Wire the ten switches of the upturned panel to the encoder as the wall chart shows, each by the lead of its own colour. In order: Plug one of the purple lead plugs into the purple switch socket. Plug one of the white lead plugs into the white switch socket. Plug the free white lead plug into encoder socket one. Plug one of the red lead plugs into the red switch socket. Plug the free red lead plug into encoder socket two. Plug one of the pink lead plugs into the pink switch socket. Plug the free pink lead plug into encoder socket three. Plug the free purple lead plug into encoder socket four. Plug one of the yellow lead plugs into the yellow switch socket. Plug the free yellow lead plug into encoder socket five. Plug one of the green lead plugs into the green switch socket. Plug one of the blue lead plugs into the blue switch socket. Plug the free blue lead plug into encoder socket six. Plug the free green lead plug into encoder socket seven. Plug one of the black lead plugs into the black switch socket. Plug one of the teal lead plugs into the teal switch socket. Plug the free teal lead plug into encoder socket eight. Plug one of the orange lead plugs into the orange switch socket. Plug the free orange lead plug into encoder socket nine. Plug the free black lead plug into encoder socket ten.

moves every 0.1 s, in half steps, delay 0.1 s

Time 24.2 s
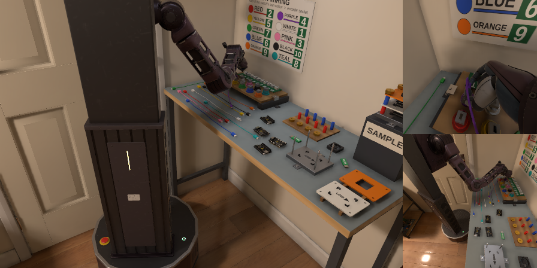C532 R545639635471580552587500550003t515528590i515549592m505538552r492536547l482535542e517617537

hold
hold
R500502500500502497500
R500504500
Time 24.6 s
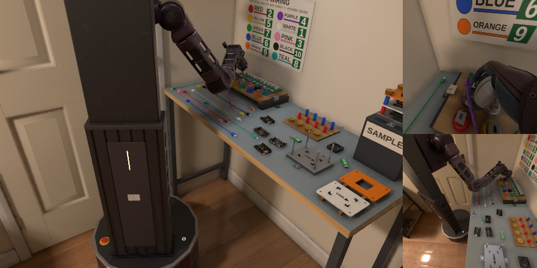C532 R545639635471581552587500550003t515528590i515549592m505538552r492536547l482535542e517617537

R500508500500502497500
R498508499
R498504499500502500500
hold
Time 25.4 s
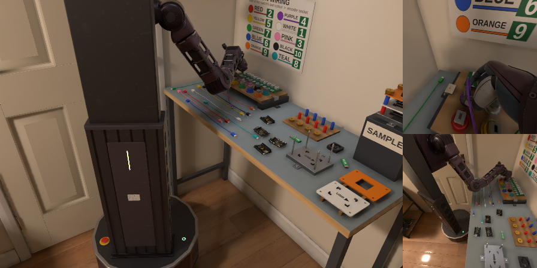C532 R545641635473581552588499548003t515528590i515549592m505538553r492536547l482535542e516618537

hold
hold
hold
hold
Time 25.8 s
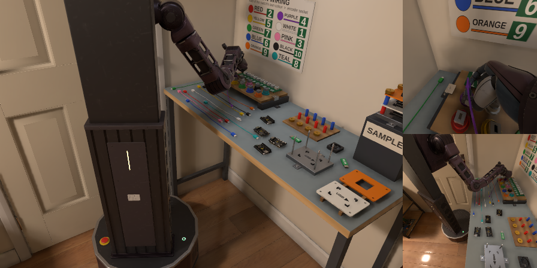C532 R545641635473581552588499548003t515528590i516549593m505538553r492536547l482535542e516618537

hold
hold
R498504499503496502500
R500508500505494506500
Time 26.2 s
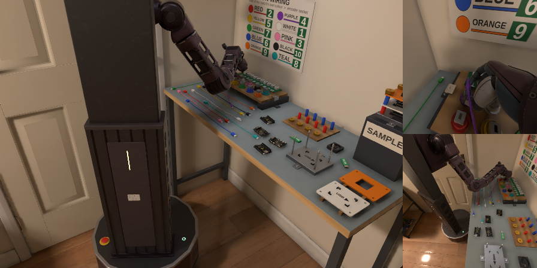C532 R545641635472581552588499548003t515528590i516549593m505538553r492536547l482535542e516618537

R501508498505494506500
R500506500502494501500t502511495i502489493
R500508500498492499500t502512494i502488492
R499506502497488498500t502514493i501486491
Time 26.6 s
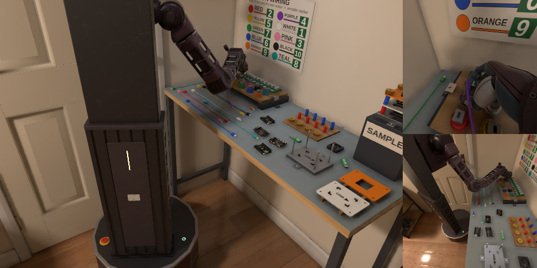C532 R545642635468579553585500552003t516528590i519548592m505538553r492536547l482535542e517617536

R499506502495486497500t502516491i499485490
R497508500494488498500t502518490i503483489
R497510500494496498500
R496510502494502498500
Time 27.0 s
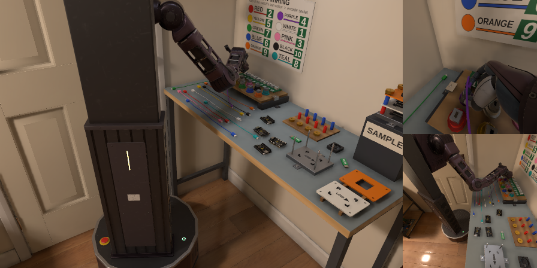C532 R545642635465580548581500559003t517528590i515549592m505538553r492536547l482535542e521614536

hold
hold
hold
R497506500500500500500
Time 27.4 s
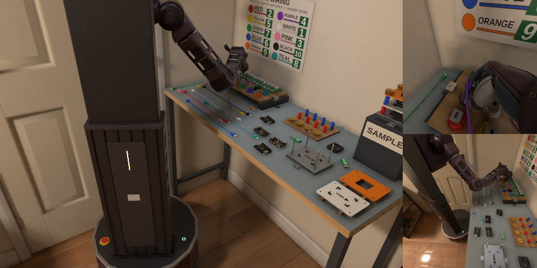C532 R545642635467582547582500558003t517528590i515549592m505538553r492536547l482535542e521614537

R498500499
hold
R499498502
hold
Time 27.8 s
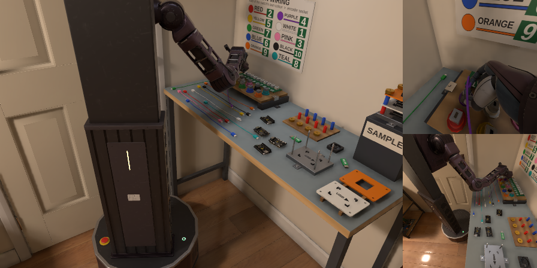C532 R546642635467581548582500558003t517528590i515549592m505538553r492536547l482535542e521614536

Rt500517491i504484490
Rt499512494i502489493m500500499
Rt499509495i502491495
hold
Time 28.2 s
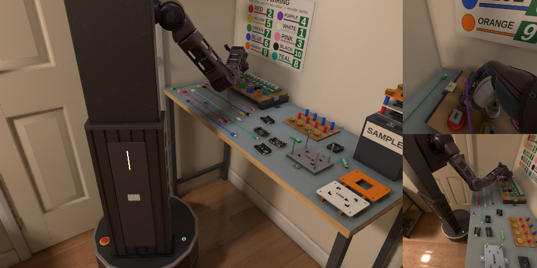C532 R546642635467582547582500558003t516528590i515549592m505538552r492536547l482535542e521614537

hold
R497500498506502495500t500509496
R493500495511502491500
R493502495509502494500
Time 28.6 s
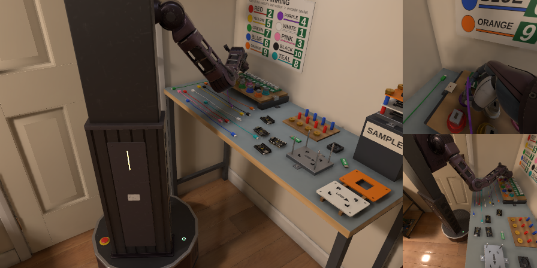C532 R546642635469581550582496557003t515528590i516549593m505538552r492536547l482535542e520615536

R497506498504500498500t501511495i502489494m500500501
R500508500t501509496i501491495
R499508502500496500500t501510495i500490494
R498508503498490499500t501512494i498489493
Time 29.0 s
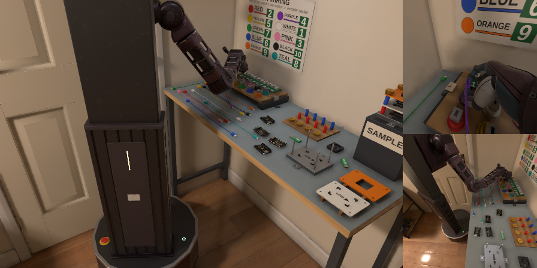C532 R545642635470580552582493557003t515528590i518549592m505538553r492536547l482535542e519616534

R497510500495488497500t502513493i501487492
R499512502495488497500t502515493i502485491
R497512500494490498500t502517491i504484489
R497512500494494498500t502518490i504482488
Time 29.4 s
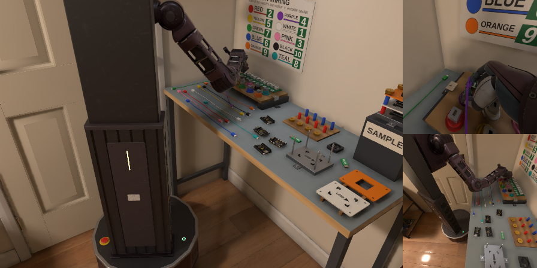C532 R545642635468581549577492563003t516528590i515549592m505538553r492536547l482535542e521614534

R497512500494500498500
hold
hold
hold
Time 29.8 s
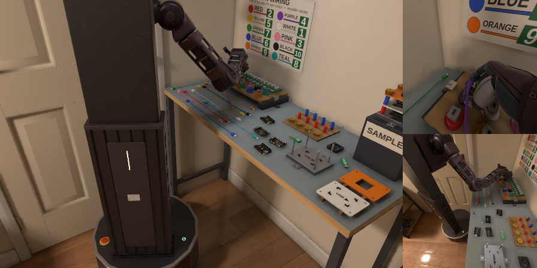C532 R545642635469583547577493564003t516528590i515549592m505538553r492536547l482535542e522613535

R497506500498500499500
R498500499501500498500
R498498499
hold
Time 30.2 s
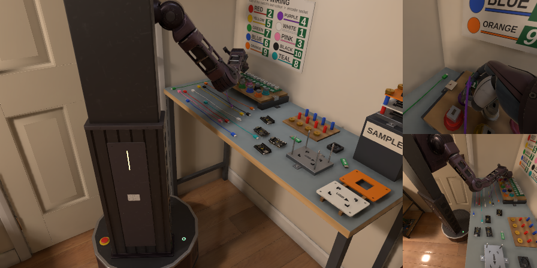C532 R545642635469583547576492564003t516528590i515549592m505538553r492536547l482535542e522613534

Rt500516491i503484489
Rt499512494i502488492m500500499
R497498500t499509496i501491494
hold
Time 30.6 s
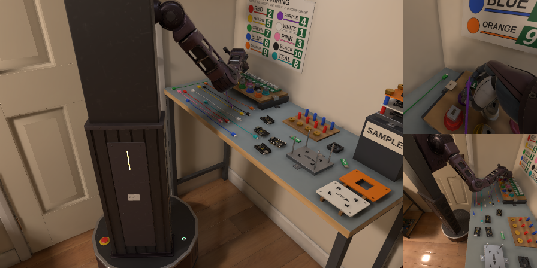C532 R545642635469583547577492564003t515528590i518549593m505538552r492536547l482535542e522613534

Ri499491495
hold
hold
hold
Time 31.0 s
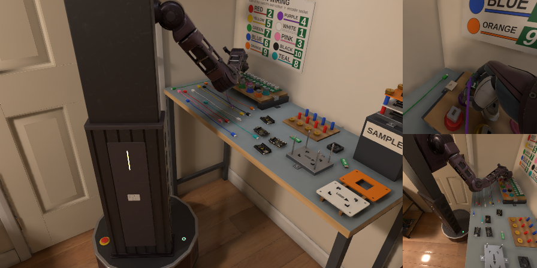C532 R545642635469583547577492564003t514528590i515549592m505538552r492536547l482535542e522613534

R497500500492512504500
R497500500486524510500
R497500500487524511500
R497500500491516506500t502508497m500500501
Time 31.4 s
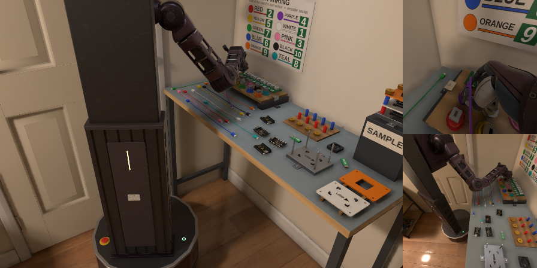C532 R545642635470584546583499556003t514528590i515549592m505538552r492536547l482535542e521614536

Rt502509496i502490494
hold
R498500499500500500500
Ri502490495
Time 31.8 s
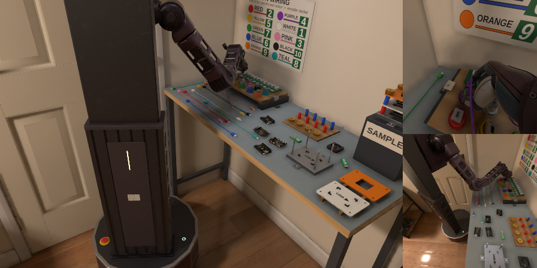C532 R545642635471585545585502552003t515528590i515549592m505538553r492536547l482535542e519615538

hold
hold
R497502500498498496500
R497506500496496495500
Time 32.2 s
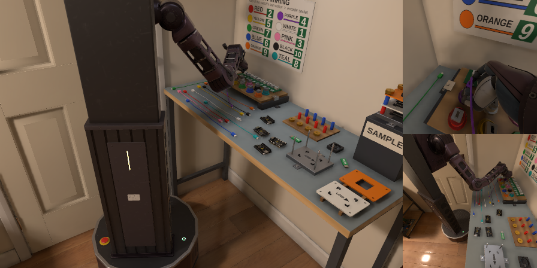C532 R545642635471585545585502552003t515528590i515549592m505538553r492536547l482535542e519615538

R497506500498494496500i502490494
R499508502498494499500t501512495i503488493
R499508502498490499500t501513494i503486492
R499508502497488498500t501515492i503485490
